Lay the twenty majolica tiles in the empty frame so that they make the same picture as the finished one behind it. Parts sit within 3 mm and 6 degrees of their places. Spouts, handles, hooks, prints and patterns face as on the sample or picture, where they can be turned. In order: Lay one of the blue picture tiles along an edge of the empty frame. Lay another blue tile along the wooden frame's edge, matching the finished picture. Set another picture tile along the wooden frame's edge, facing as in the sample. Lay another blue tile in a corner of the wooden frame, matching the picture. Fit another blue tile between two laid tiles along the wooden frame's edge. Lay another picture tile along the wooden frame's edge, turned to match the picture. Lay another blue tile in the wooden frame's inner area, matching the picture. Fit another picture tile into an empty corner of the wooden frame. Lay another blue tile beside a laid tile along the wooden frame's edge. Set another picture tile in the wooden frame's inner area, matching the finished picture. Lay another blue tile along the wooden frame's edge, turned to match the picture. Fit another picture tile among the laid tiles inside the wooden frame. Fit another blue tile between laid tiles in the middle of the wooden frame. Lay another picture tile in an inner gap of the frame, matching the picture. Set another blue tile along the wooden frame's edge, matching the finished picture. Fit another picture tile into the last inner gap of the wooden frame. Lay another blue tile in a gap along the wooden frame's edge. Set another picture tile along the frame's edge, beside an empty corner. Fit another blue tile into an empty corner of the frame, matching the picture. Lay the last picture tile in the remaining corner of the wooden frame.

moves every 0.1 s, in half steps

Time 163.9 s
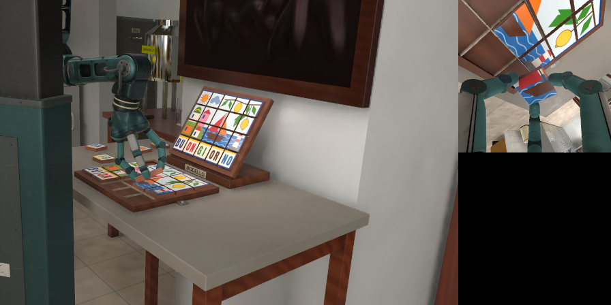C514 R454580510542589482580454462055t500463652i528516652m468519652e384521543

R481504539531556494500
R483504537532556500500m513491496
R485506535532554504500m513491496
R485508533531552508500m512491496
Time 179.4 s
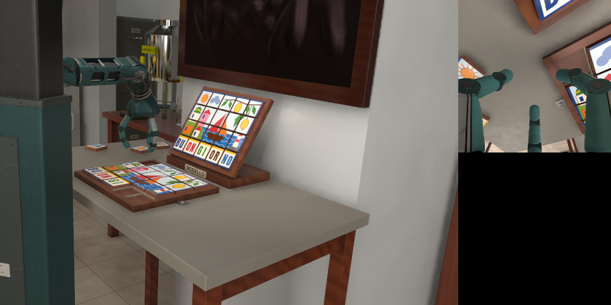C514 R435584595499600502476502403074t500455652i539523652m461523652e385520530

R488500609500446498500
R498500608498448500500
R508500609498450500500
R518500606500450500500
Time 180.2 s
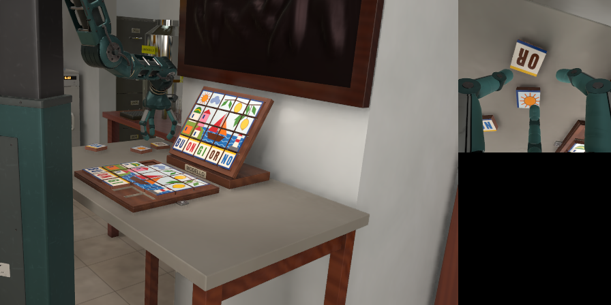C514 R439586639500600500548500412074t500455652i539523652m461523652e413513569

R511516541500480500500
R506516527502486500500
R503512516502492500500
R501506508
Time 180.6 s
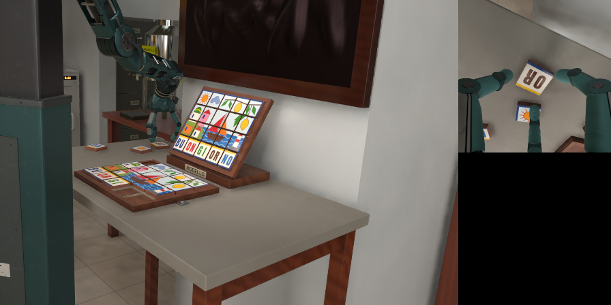C514 R440590646500600500558500418074t500455652i539523652m461523652e419507579

hold
R500500500500500500500
R500500498
R500502500t500502500i499499500m501499500
R500518500t500503500i495497500m504497500
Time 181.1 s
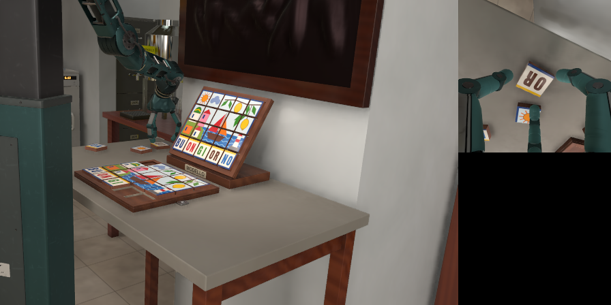C514 R440590646500600500558500418074t500455652i539523652m461523652e419506580

R500532500t500502500i498499500m502499500
R500528498t500506500i494497500m505497500
R500514500t500511500m509495500
R500506500t500506500i496497500m504498500
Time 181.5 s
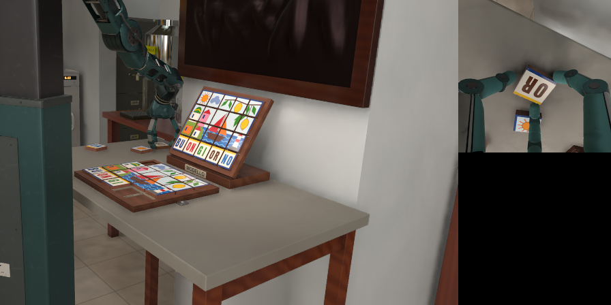C514 R440595646500600500558500418061t500462652i534520653m466519652e421503583

Rt500505500i499499500m501500500
Rt500501499i496498499m503498499
Rt500505499i491495498m508495498
Rt500508497i487492496m513492496
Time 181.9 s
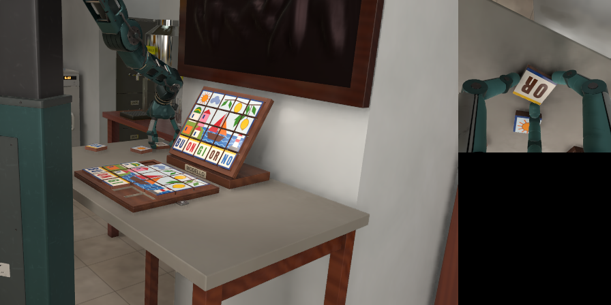C514 R440595646500600500558500418057t500466652i533519652m468519652e421503584

R500500500t500508498i487492496
R500496500m513493496
R500482500
R500466498
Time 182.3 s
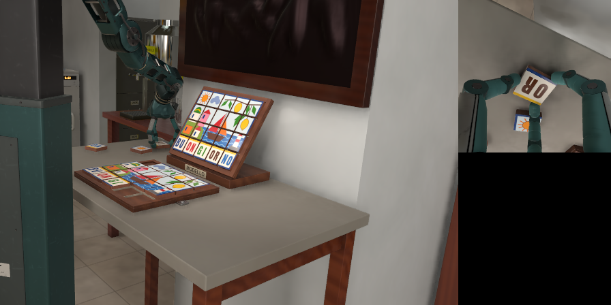C514 R440594646500600500558500418055t500467652i533519652m468518652e420504582

R501464488500492500500
R500470474500480500500
R499474458500470500500
R498478442500460500500
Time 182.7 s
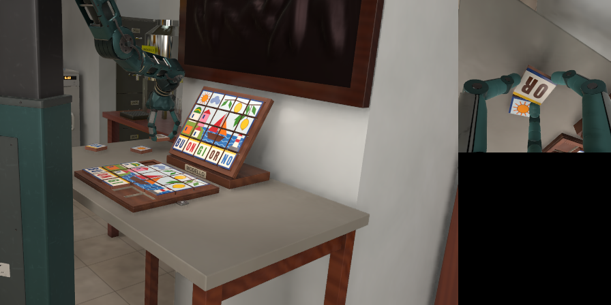C514 R440587641500600501568500427055t500467652i533519652m468518652e418510575

R499484428500450500500
R498490418500444498500
R497494411505440492500
R497494411509440487500
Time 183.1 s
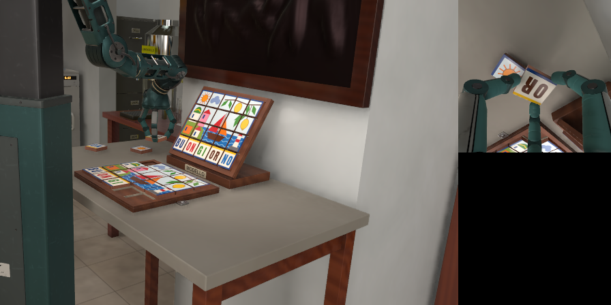C514 R440584623502600504592499461055t500467652i533519652m468518652e414515564

R497492411513444481500
R495492413516446473500
R494492417515448467500
R496490417513448465500
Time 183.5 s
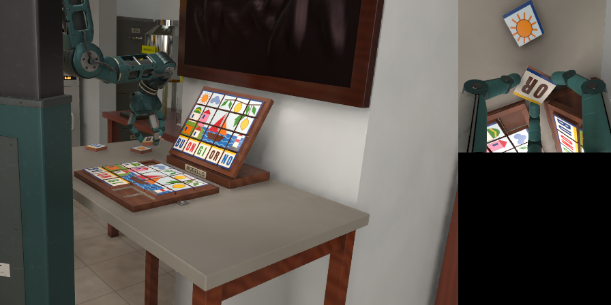C514 R439582605517597519598482500055t500467652i533519652m468518652e401521546

R498492418507450464500
R498494420501450466500
R500496420492450469500
R502498418486450473500
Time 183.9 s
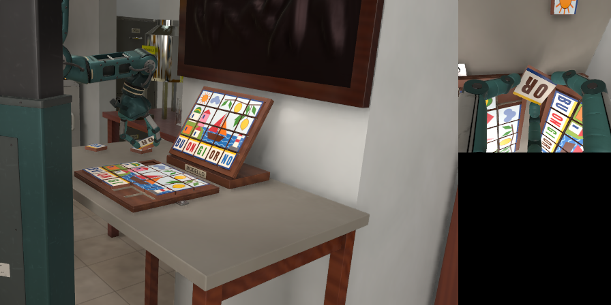C514 R439580587531590530584459536055t500467652i533519652m468518652e387521532

R502500418480450476500
R502502420475450480500
R504504422473450488500
R506506426470450496500
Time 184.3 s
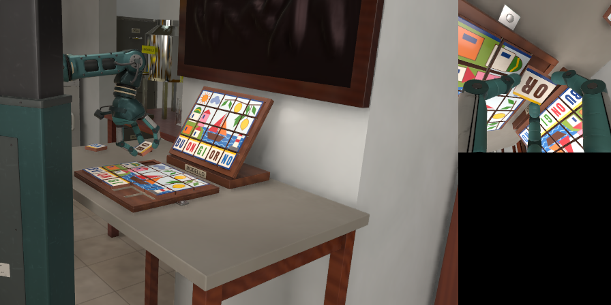C514 R439580569531591528557458571055t500467652i533519652m468518652e377519527

R507508430470450502500
R507510434469452508500
R507512436471452514500
R509512438475452516500
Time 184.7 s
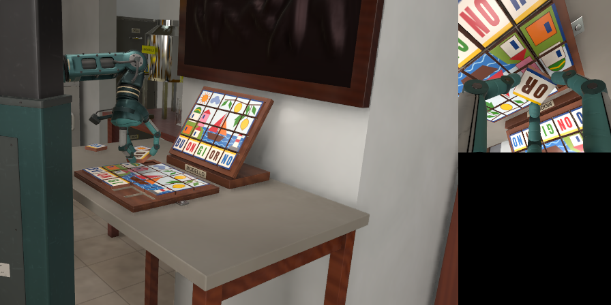C514 R440582553517597517527479594055t500467652i533519652m468518652e376519529

R509510438481452513500
R507508438485450511500
R503506436491450507500
R503504438496450502500
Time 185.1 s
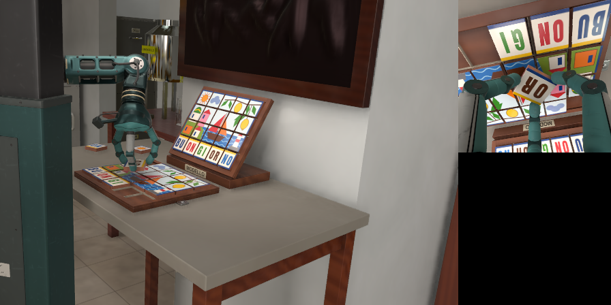C514 R440584539503599510492490599055t500467652i533519652m468518652e374519533

R502504444498454496500
R502504448502456494500
R502502452502460494500
R503502456500464494500
